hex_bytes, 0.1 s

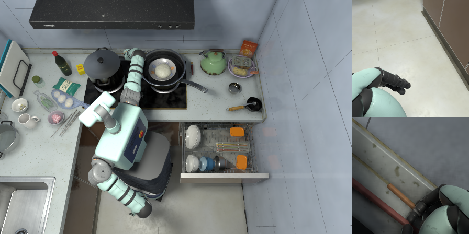R -395 1590 1296, -18 98 5, 0 -5 100, 0, tips 15 32 90, 15 48 92, 6 37 55. L -324 1810 131, -55 78 29, -15 -43 89, 81, tips 13 10 103, 18 -89 104, 3 -89 105. Base. Camera 2390, 0 91 42, 100 0 0

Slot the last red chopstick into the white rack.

8168077A0800800800FED8008008008008008008007FD815800800800800800800000800800800800800800800800800800800800
